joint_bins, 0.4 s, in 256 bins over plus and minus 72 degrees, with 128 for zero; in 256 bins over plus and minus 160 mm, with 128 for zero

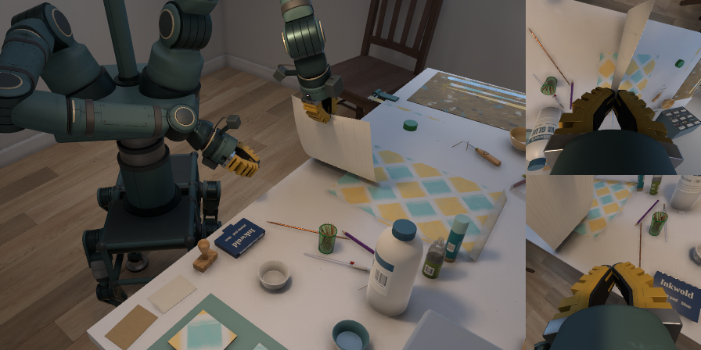R joints 1 90 52 108 35 -30 62, 381 326 123, 13 81 -57, 99 -16 0, 0. L joints 33 13 2 117 -53 51 49, 370 491 249, -16 32 -93, -66 67 34, 0. Torso joints 96. Camera 1222 277 731, -80 7 -60, 9 100 -1

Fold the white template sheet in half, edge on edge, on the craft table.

128 128 128 128 128 128 128 0 137 140 132 130 140 97 124 0 128
